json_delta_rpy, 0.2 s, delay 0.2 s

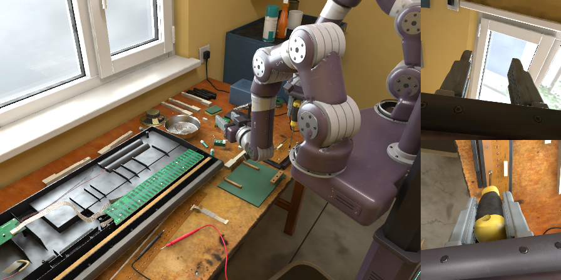R 357 -117 946, 0 0 -100, 95 31 0, 33. L 491 96 933, 98 -21 -6, 21 98 0, 50. Base. Camera -272 793 1553, 63 -52 -57, -62 -79 4

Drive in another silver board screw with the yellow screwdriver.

{"right": {"position": {"x": 0.2, "y": 0.0, "z": 0.5}, "grip": 0.00}}
